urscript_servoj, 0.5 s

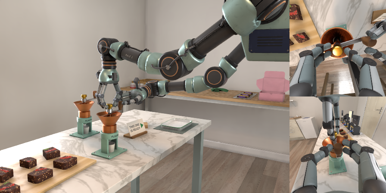R joints 33 -4 49 79 -74 -5, 631 23 206, 21 96 -17, 98 -21 0, 24, tips 0 -21 145, 12 19 147, -12 20 146. L joints 49 -14 57 -10 -106 79, 634 110 211, 0 0 -100, -33 -94 0, 32, tips 0 25 145, 12 -24 147, -12 -24 146. Torso joints 842. Base. Camera 14 1005 422, 45 -88 -16, -89 -46 1
servoj([0.5770, -0.0643, 0.8633, 1.3710, -1.2966, -0.0919]) # right
rq_move(207) # right
set_thumb([0.000, -0.021, 0.145]) # right
set_index([0.012, 0.019, 0.147]) # right
set_middle([-0.012, 0.020, 0.146]) # right
servoj([0.8485, -0.2482, 0.9938, -0.1705, -1.8526, 1.3720]) # left
rq_move(190) # left
set_thumb([0.000, 0.025, 0.145]) # left
set_index([0.012, -0.024, 0.147]) # left
set_middle([-0.012, -0.024, 0.146]) # left
set_torso([0.842])
set_base([0.000, 0.000, 0.0000])

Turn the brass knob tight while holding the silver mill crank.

set_index([0.012, 0.020, 0.147]) # right
set_middle([-0.012, 0.020, 0.147]) # right
servoj([0.8567, -0.2449, 0.9785, -0.1640, -1.8486, 2.5245]) # left
rq_move(193) # left
set_thumb([0.000, 0.024, 0.145]) # left
set_index([0.012, -0.022, 0.147]) # left
set_middle([-0.012, -0.023, 0.146]) # left
